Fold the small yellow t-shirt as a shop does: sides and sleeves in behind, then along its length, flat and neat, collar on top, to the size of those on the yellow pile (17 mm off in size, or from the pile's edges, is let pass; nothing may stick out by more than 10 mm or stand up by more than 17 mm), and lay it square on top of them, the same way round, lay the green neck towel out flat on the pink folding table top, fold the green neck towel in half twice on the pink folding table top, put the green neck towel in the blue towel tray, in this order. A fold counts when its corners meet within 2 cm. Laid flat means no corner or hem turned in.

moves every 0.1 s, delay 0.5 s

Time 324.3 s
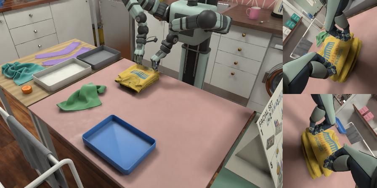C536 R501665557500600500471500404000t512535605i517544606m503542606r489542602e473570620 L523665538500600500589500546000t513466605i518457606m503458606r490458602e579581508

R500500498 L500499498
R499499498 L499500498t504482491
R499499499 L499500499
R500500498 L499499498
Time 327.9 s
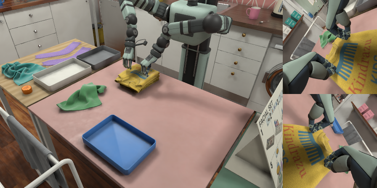C536 R482661536500600500471500404000t512538603i519545605m503541605r489542602e473572615 L506661516500600500589500546000t511464603i518459605m503459604r490458602e584584503

R498511497 L498511496
R500511500t501507498i499496499m501498499r500496500 L500511499i500501500m500502500r500502500
R501506501t502515495i499491497m500496498 L501506500t502489497i499506498m501504499r500504500
Rt503522491i498487495m500494497 Lt503481493i498511495m501506498
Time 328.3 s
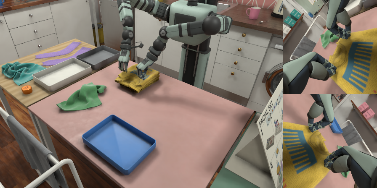C536 R478663530500600500471500404000t512538603i518545605m503541605r489542602e473574612 L502663510500600500589500546000t511465603i519460605m503459605r490458602e584586503

Ri498487494 Lt504479491i498512494m501507497
Ri498487494m501494497
Rt504518491 Li500513494
Lt505481492i500513494
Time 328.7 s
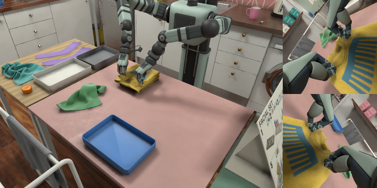C536 R476667529500600500471500404000t512539603i518545606m504541605r489541602e473577610 L501668509500600499589500546000t511465603i519460605m503460605r490459602e582589503

R500500500
Ri498487494
Lt505482491
Lt505482491m500509495
hold
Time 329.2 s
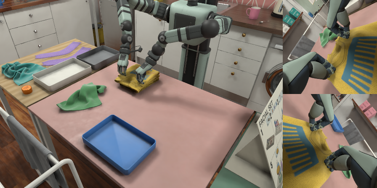C536 R476667529500600499471499404000t511543603i518544605m502541605r489538602e472578609 L501668509500600499589500546000t510462603i516461604m504459606r490462602e582590503

Lt505482491
Lt505482491
R500499500
R499499499 L500500499
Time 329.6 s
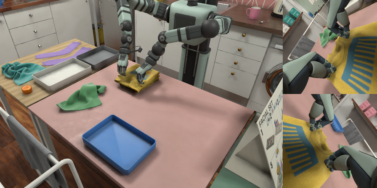C536 R476668529500600499471500404000t510543603i515545606m502541605r489538602e472578609 L501668509500600499589500546000t510461603i517462604m504459606r490462602e582590503

hold
R500500499 L500500499
R500500498 L499499498
R499499498 L499499498
R499499498
